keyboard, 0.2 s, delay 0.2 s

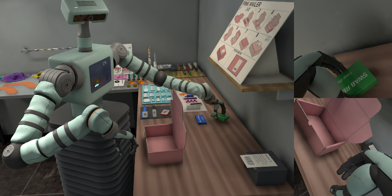R -108 539 743, 0 100 0, 92 0 39, 22, tips 12 22 104, 18 57 106, 3 56 105. L 384 652 1210, 16 98 -15, -78 3 -63, 50, tips 13 -7 104, 18 -69 105, 4 -70 105. Base. Camera 688, -2 40 92, 100 6 0

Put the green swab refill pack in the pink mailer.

R> x1 L> a40 r28 w3 e4 j2 x15
